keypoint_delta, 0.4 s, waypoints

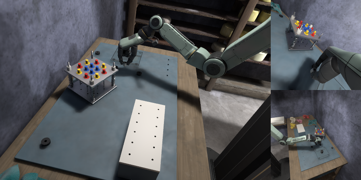R 8 540 846, -8 100 -1, -99 -8 -8, 3, tips 20 40 149, 21 71 151, 8 53 82, -13 48 73. Base. Camera 1493, 8 66 75, 99 -12 0

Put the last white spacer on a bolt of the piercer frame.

R437436486499500498508501499t501508498i501492498m500500497r500502497 B500500500
